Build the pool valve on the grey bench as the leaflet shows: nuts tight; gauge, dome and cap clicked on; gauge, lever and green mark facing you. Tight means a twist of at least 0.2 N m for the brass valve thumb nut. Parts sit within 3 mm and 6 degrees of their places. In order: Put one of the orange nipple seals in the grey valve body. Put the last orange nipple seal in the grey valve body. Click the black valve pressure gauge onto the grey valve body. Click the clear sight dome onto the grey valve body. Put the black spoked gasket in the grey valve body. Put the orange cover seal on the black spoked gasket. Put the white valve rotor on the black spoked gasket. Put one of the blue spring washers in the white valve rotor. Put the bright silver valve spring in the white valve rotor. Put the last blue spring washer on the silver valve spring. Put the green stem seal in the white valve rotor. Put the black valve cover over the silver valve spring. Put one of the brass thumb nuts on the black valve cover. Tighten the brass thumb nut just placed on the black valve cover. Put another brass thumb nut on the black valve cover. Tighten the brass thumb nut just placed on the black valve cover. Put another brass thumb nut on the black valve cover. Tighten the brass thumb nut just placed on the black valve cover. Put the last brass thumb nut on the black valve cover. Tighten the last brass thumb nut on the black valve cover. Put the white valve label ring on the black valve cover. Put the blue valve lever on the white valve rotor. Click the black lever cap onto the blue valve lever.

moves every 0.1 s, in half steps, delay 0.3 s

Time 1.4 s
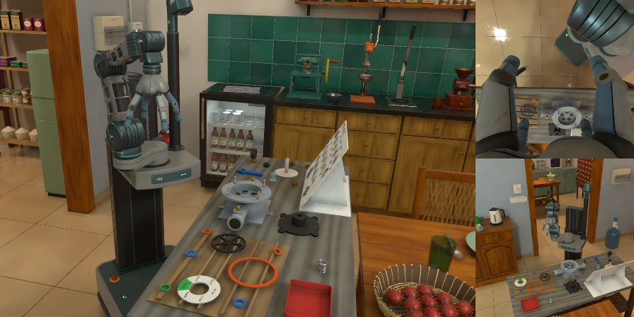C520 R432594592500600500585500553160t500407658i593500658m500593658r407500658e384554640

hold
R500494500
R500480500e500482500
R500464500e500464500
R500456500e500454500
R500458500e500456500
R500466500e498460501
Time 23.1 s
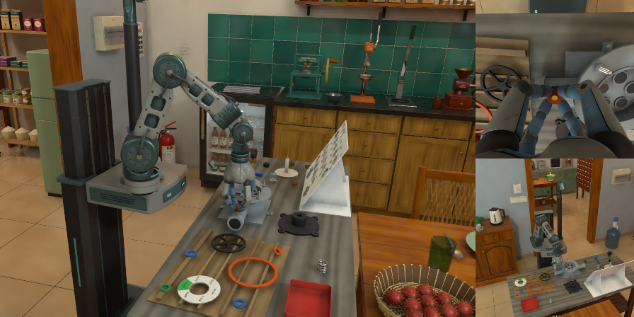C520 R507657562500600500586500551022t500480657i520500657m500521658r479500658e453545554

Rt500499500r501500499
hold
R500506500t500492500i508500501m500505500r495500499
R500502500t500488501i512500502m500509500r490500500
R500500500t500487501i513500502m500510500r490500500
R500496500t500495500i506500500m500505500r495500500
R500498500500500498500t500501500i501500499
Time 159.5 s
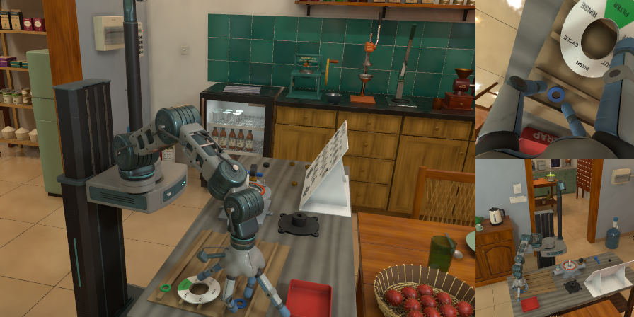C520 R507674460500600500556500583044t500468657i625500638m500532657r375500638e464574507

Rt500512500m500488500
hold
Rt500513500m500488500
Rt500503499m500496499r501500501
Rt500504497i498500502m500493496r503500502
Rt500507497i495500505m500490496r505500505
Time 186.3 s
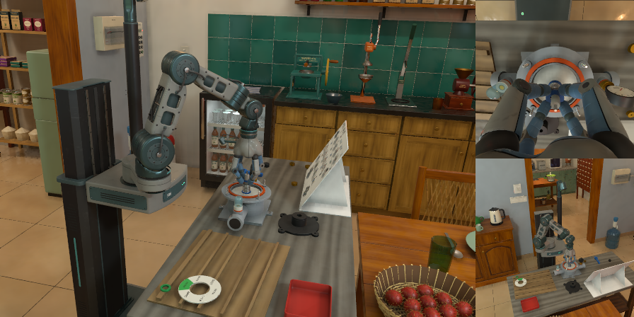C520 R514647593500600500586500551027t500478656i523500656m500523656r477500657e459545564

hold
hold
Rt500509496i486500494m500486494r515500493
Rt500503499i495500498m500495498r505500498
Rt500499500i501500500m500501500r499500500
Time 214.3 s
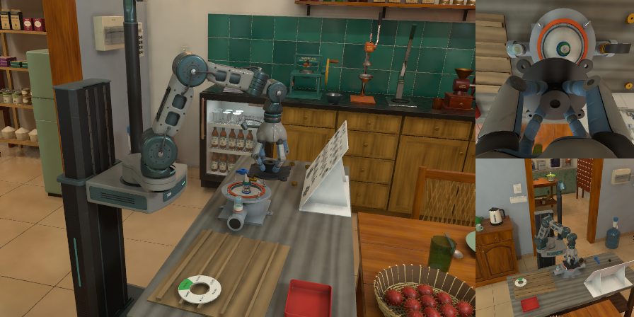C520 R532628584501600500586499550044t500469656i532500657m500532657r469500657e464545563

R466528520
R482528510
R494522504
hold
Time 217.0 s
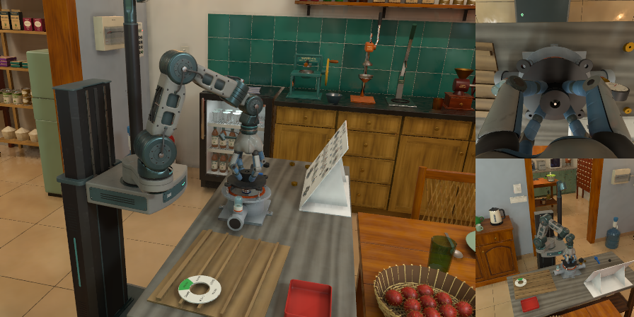C520 R515643593500600500586500550043t500469656i532500657m500531657r469500657e457544564

R500522500
R498526500
R498524500
R500516500
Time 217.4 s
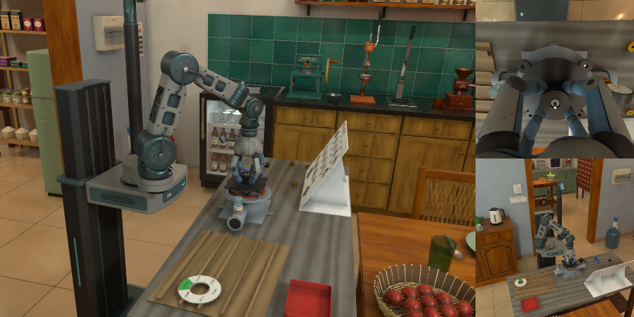C520 R515645593500600500586500550043t500469656i532500657m500531657r469500657e458545564

hold
hold
R500500500
hold
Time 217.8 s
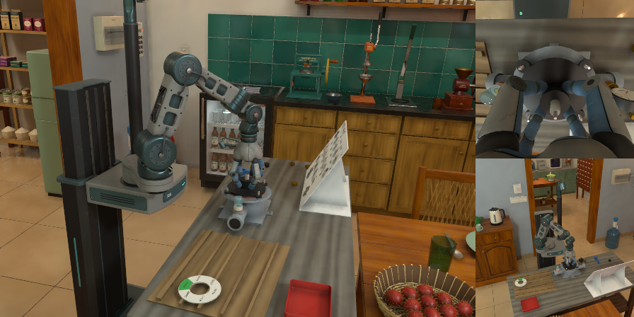C520 R514650593500600500586500550043t500469656i532500657m500531657r469500657e461546565

hold
Rt500511496i481500492m501481491r519500492
Rt500499500i499500500m500499500r499500500
Rt500498500i502500500m500502500r498500500
Rt500496500i504500500m500504500r496500500
R500502500t500492500i508500500m500509500r491500500
Rt500491500i509500500m500510500r490500500
Rt500494500i506500500m500506500r493500500
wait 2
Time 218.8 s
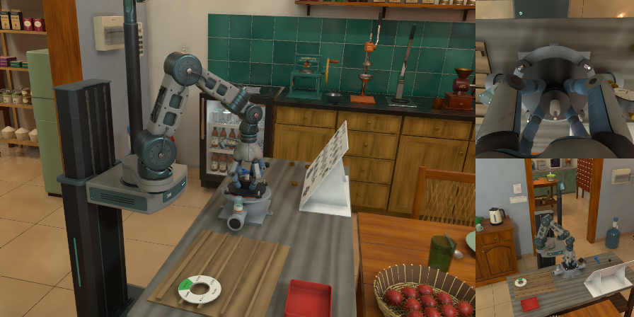C520 R515650593500600500586500550057t500462657i538500657m500538657r463500657e461546565

Rt500500501
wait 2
R498482500
R498464502
R498448512
R498440524
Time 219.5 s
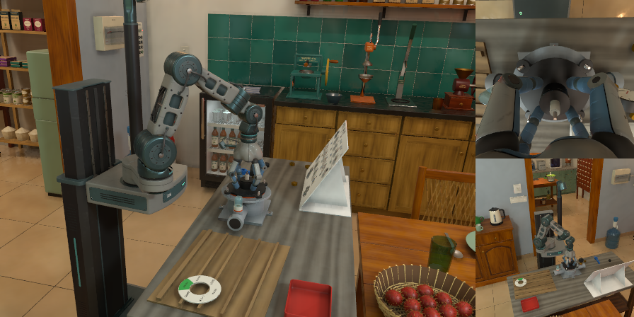C520 R514650593500600500586500550065t500458658i542500657m500542657r458500657e461546565

R496442542498498500500
R493454558
R489470578
R487482594500500502500
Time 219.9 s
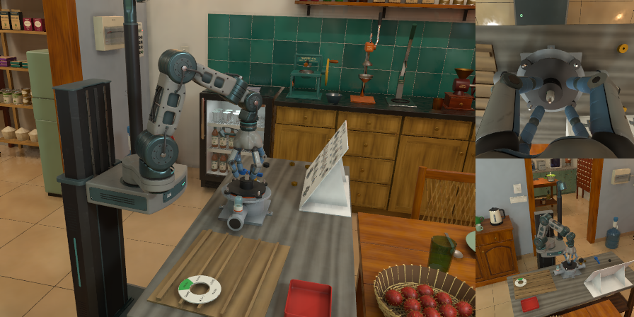C520 R514639597501600500586499551065t500458658i542500657m500542657r458500657e457544564

R487496604
R487508608
R485518608
R485526602e529522564
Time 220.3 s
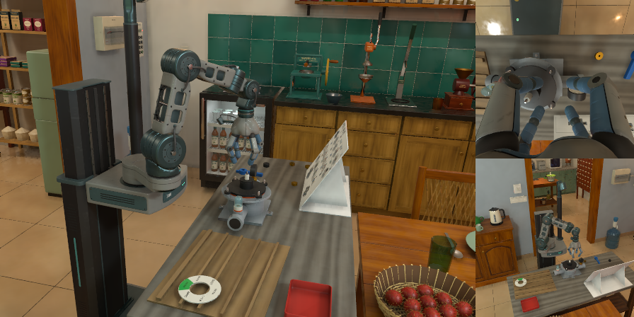C520 R512633611500600500586500551065t500458658i542500657m500542657r458500657e459543569

R487536592
R489544578
R493554568502498500500
R494562556
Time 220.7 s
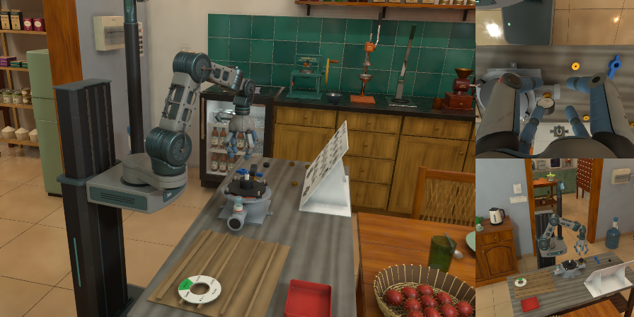C520 R509637636500600499586501551065t500458658i542500657m500542657r458500657e466546582

R494570540
R496576528
R498572516
R500562508
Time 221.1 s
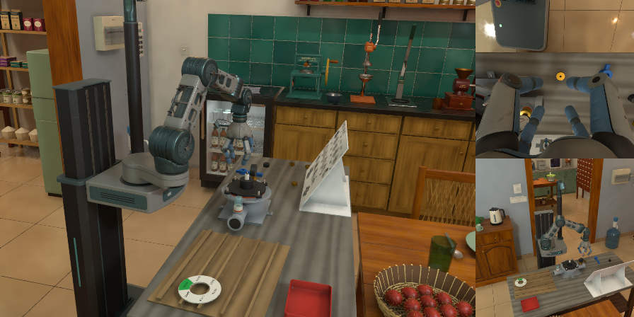C520 R507649650499600499586501552065t500458658i542500657m500542657r458500657e472552595

R500544502
R500526498
R500512498
hold
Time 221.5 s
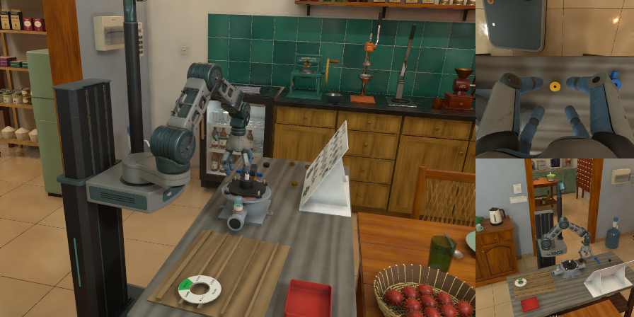C520 R507663654499600499586501552065t500458658i542500657m500542657r458500657e475557603

hold
hold
hold
R500506500t500512499i489500500m500489500r511500500
R500516500t500512499
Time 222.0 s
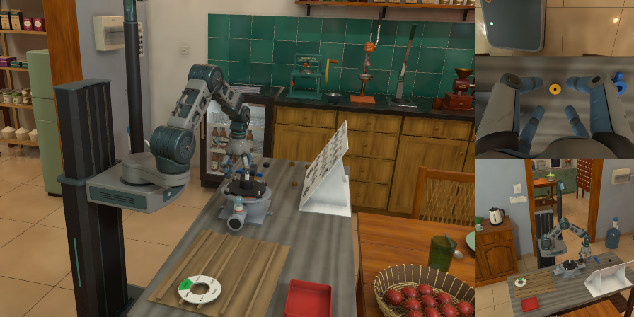C520 R507666653500600500586500552065t500458658i542500657m500542657r458500657e476559604

R500522502500500498500t500504500i493500500m500493500r507500500
R500524500t500506498i491500497m500490497r509500497
R500524500t500501500i498500500m500498500r503500500
R500524500t500508497i489500496m500488496r512500496
R500522500t500515494i478500490m500478490r522500490
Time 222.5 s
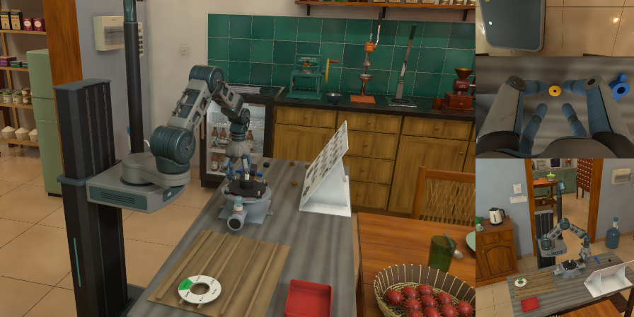C520 R507669654500600500586500552046t500468657i533500657m500533657r467500657e477560605

R500514500t500499501i501500501m500502501r498500501
R500508500t500501500i496500499m500496499r504500499
Rt500490505i515500507m500516507r485500507
Rm500510504r490500504
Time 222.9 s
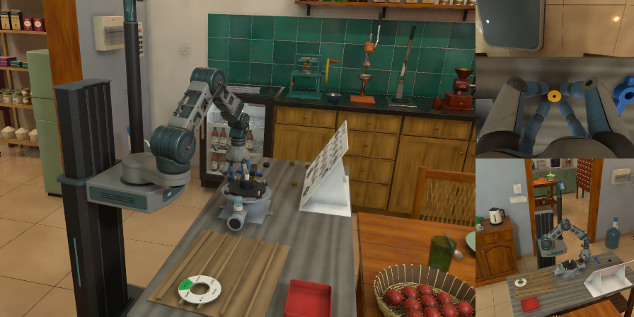C520 R507674654501600500586500552028t500475654i523500654m500522654r478500654e478562607

Ri508500503m500509503r492500503
Rt500499500i503500501m500503501
hold
hold
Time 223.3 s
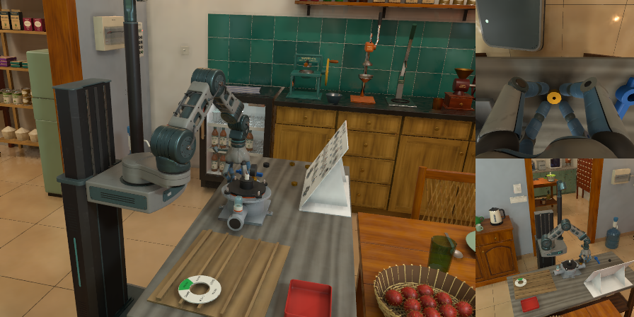C520 R507675654501600500586500552034t500472656i525500655m500525656r475500655e478562607

Rt500512500i488500500m500488500r511500500
Rt500511500r512500500
Rt500512500i488500500m500487500r512500500
Rt500502499i496500498m500496498r503500498
Rt500506497i491500495m500490495r509500495
Rt500511493i482500490m500482489r517500490
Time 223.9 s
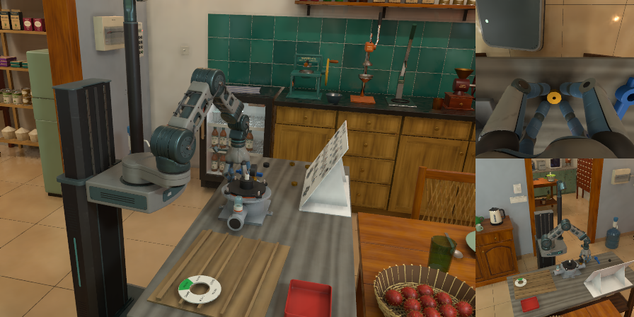C520 R507675654501600500586500552027t500478658i524500658m500524658r476500658e478562607

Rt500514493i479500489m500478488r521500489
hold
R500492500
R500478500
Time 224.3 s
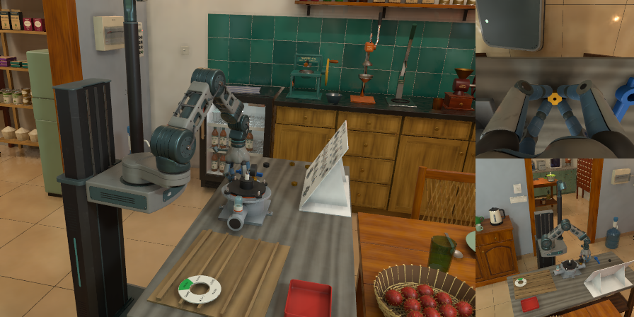C520 R507675654501600500586500552020t500481656i519500656m500520657r480500656e478562607

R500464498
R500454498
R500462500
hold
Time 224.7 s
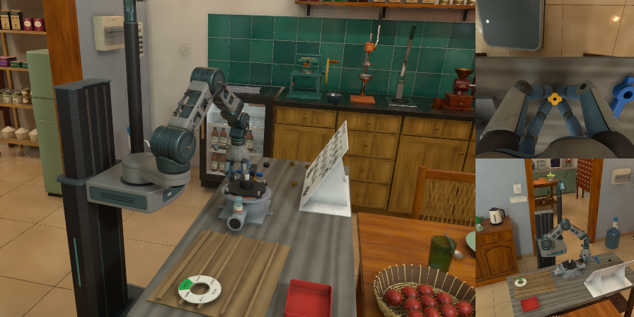C520 R507672654501600500586500552019t500481656i519500656m500520657r481500656e477561607

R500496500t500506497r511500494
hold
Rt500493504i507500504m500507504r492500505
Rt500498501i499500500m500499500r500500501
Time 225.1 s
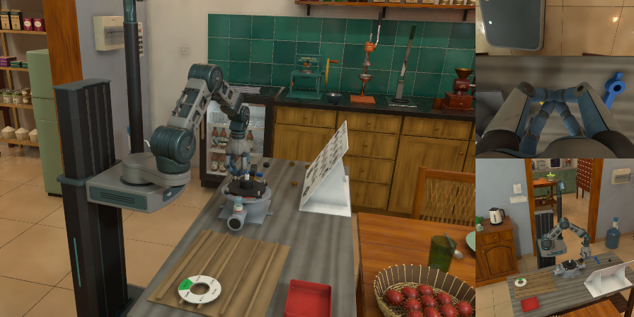C520 R507666654501600500586500552003t500489653i510500652m500510653r490500652e476558604

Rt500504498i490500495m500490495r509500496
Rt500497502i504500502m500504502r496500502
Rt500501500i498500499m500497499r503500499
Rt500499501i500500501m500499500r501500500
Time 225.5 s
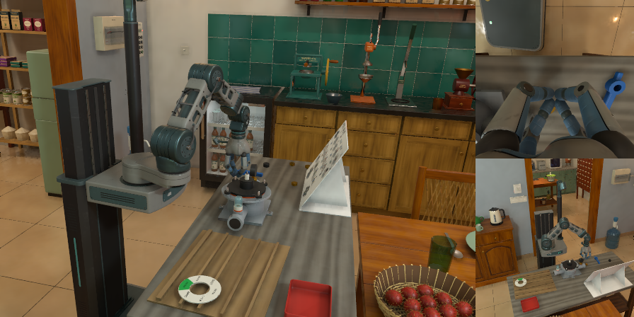C520 R507666654501600500586500552008t500486655i512500654m500513654r487500654e476558604

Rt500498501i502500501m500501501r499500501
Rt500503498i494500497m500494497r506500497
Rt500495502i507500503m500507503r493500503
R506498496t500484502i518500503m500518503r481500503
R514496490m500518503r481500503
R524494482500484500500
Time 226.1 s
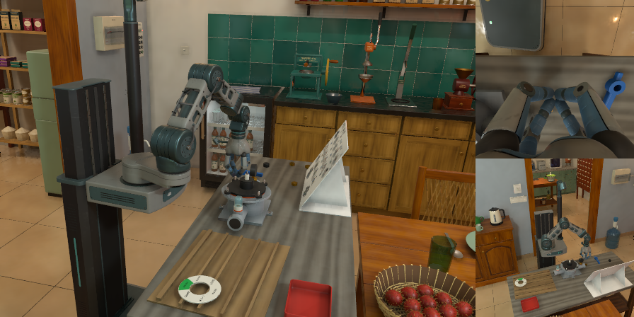C520 R507666654501600500586500552007t500486655i511500654m500512655r489500654e476558604

R530492476500460500500e508506484
R532492476500444502500
R528494478500442502500
R526500482500452500500
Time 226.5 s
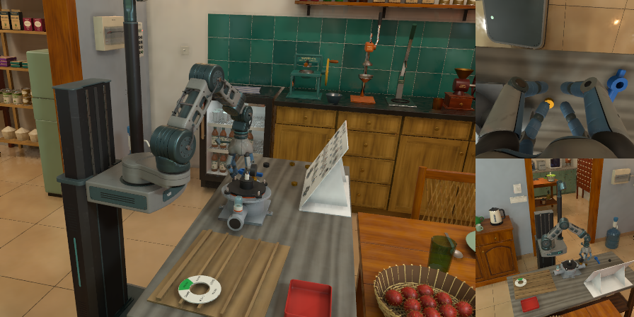C520 R510665651501600500581500559041t500470658i529500658m500529658r471500657e477558603

R524504482500466500500
R520508484500482500500
R512510492
R504508498
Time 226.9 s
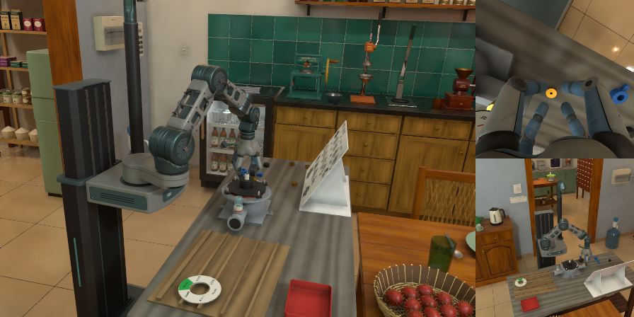C520 R516664647500600500553500585042t500469658i530500658m500530658r470500657e479559600

R500504500
hold
hold
hold
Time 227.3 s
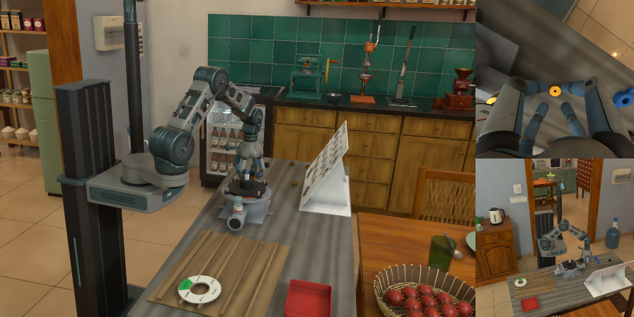C520 R519666645500600500549500587042t500469658i530500658m500530658r470500657e481560599

R502510502500506500500
R504520502500514500500
R506532502500516498500
R506536502500516498500
R502530502
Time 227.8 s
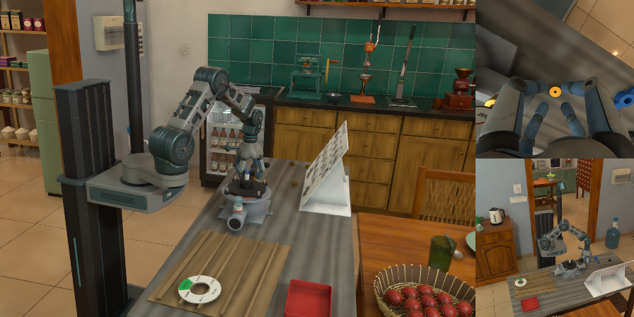C520 R519667645499600500552500586042t500469658i530500658m500530658r470500657e481560600

R502520500502504500500
R500510500
hold
hold
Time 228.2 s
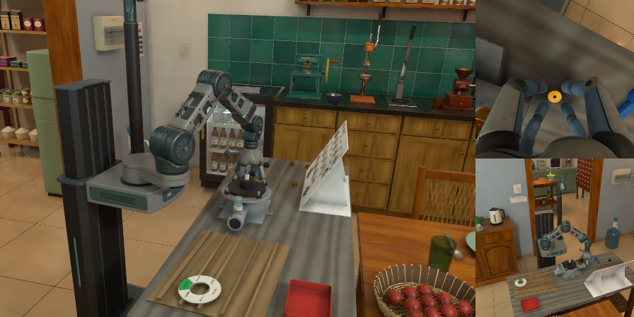C520 R520674646500600500559500581042t500469658i530500658m500530658r470500657e483563603

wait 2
Rt500512500i488500500m500487500r512500500
hold
Rt500513500i487500500m500487500r512500500
Rt500503499i495500498m500495498r504500498
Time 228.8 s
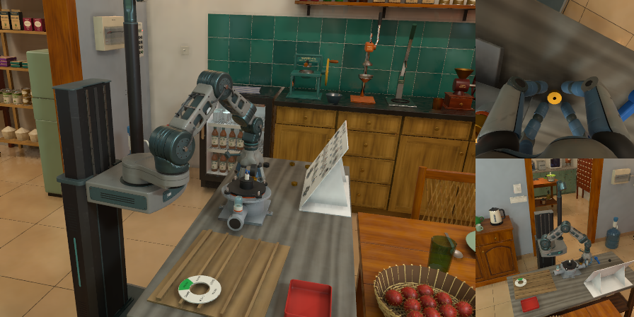C520 R520675646500600500559500580042t500469658i530500658m500530658r470500657e484564603

Rt500507496i489500494m500488494r511500494
Rt500512492i481500488m500480488r519500489
Rt500515492i478500488m500478487r522500488
Rt500514493
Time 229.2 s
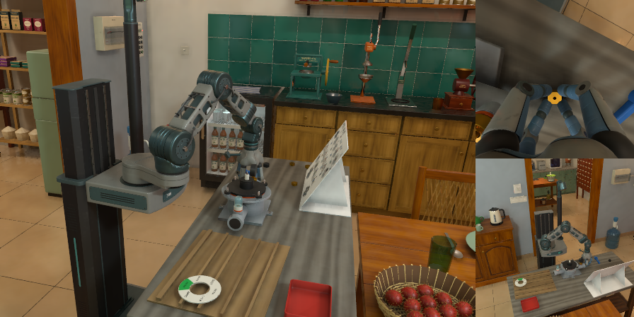C520 R520675646500600500559500580022t500479658i520500658m500521659r479500658e484564603

R500492500i480500489
R500478500
R500464498
R500456500
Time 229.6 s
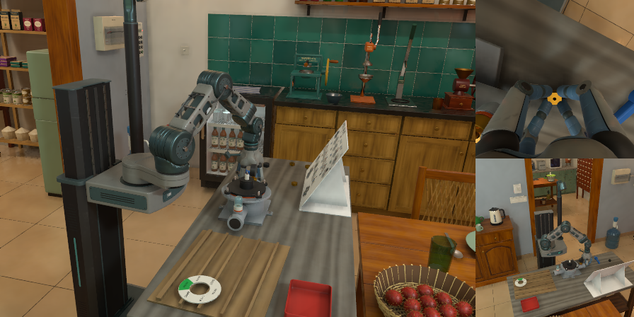C520 R520675646500600500559500580019t500481656i519500657m500519657r480500657e484564603

R500464500
R500480500
R500494500
hold
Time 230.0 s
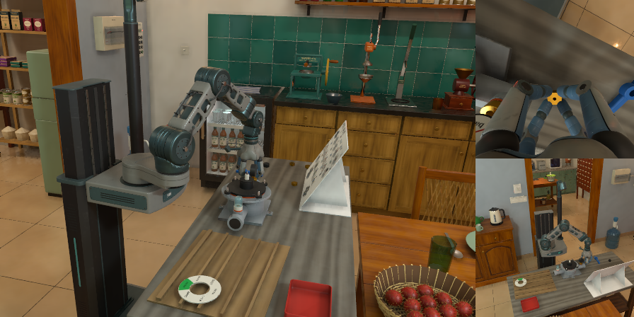C520 R520667646500600501559499580019t500481656i519500657m500519657r481500657e482561600

hold
R500486500
R500468500500496500500
R498442496500480500500
R496422490500464500500
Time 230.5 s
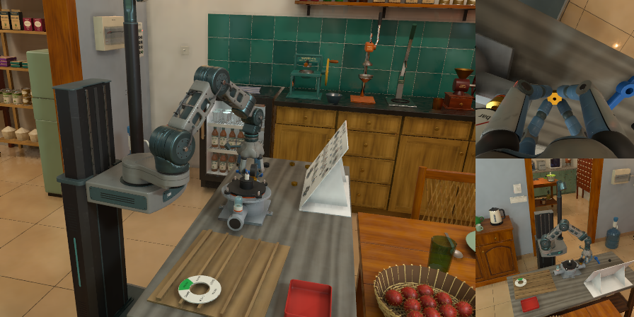C520 R520666646500600500559500580019t500481656i519500657m500519657r481500657e481560600

R492418480498454500500
R490424472498450500500
R486434462500448500500
R482442452500444500500
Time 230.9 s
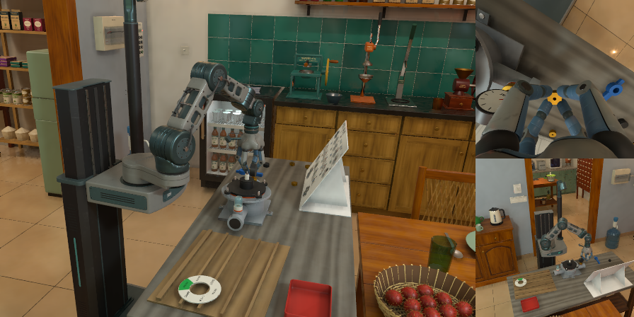C520 R519654645500600501548499588019t500481656i519500657m500519657r481500657e478555596

R479452438498436500500
R475460426498430500500
R471472416498424502500
R467480408498418502500
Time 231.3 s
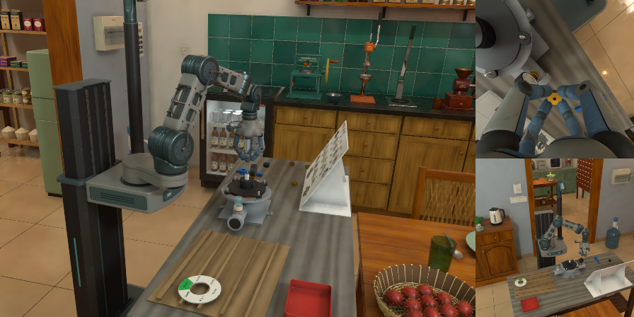C520 R517640637501600501511499599019t500481656i519500657m500519657r481500657e471548586

R467490404498416500500
R465496402500418500500
R465502402500422500500
R465504404498428500500
